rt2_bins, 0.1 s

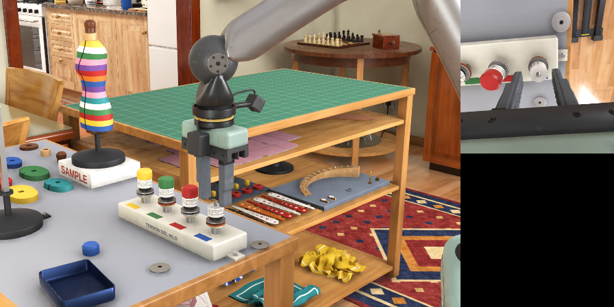R 515 136 97, 0 0 -100, -87 50 0, 40. Base. Camera 207 1084 465, 27 -92 -29, -96 -28 0

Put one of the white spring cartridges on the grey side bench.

0 128 128 123 128 127 127 163 128 128 128
